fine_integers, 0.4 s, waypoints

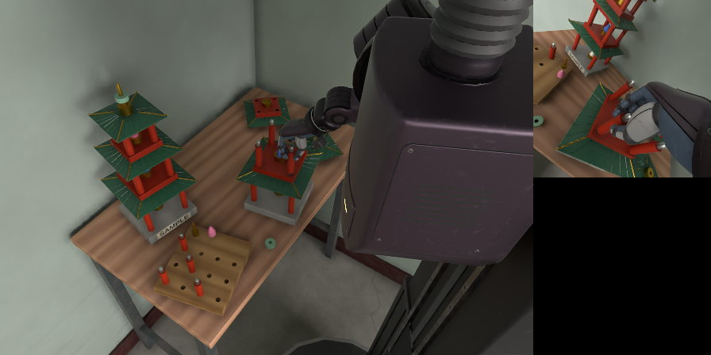R 212 -378 1012, 1 1 -100, 93 -37 1, 10, tips 13 28 104, 20 50 105, 5 50 105, -9 36 47, -18 35 43. Base. Camera 171 329 1703, 10 -67 -74, -99 -14 0
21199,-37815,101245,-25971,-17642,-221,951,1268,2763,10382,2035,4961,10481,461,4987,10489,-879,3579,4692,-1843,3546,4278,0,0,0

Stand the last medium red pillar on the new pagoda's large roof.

21133,-37812,99285,-26035,-17684,-263,0,1370,4721,9629,1838,4105,10181,461,3888,9991,-895,3593,4663,-1811,3550,4287,15,39,6
